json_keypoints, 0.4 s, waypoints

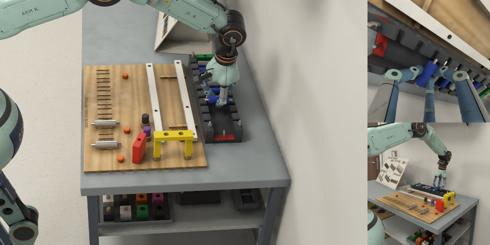R 654 55 923, -2 15 -99, -1 99 15, 19, tips 0 -21 146, 12 10 144, -13 10 145. Base. Camera 340 -1303 1951, 13 77 -63, 99 -11 6
{"arm": {"points": [656.4, 36.8, 1041.8, 654.7, 35.6, 920.2, 654.2, 74.2, 926.1], "thumb": [0.0, -20.8, 146.0], "index": [12.1, 10.2, 144.1], "middle": [-12.5, 10.1, 144.6]}, "base": [0.0, 0.0, 0.000]}

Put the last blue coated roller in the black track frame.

{"arm": {"points": [655.7, 36.6, 1038.3, 655.0, 42.9, 917.9, 654.7, 66.9, 921.6], "thumb": [0.0, -12.9, 142.8], "index": [7.8, 4.3, 141.5], "middle": [-8.2, 5.0, 142.2]}, "base": [-0.1, -0.1, 0.000]}
